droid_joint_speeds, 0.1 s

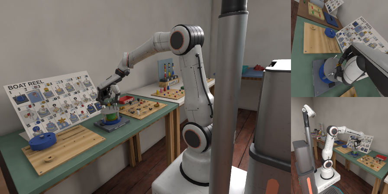R joints 10 6 100 22 69 -97, 611 42 110, 4 3 -100, 63 77 5, 1, tips 25 50 154, 26 81 157, 9 64 89, -14 61 79, -31 60 72. Torso joints 365. Base. Camera -160 533 426, 66 -69 -30, -74 -67 -8

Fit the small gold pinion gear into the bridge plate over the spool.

[0.02, 0.03, 0.03, 0.04, -0.04, -0.05, 1.00, 0.000, 0.000, 0.000, 0.000, 0.000, 0.000, 0.000, 0.000, 0.000, 0.000, 0.000, 0.000, 0.000, 0.000, 0.000, 0.000, 0.000, 0.000, 0.00]
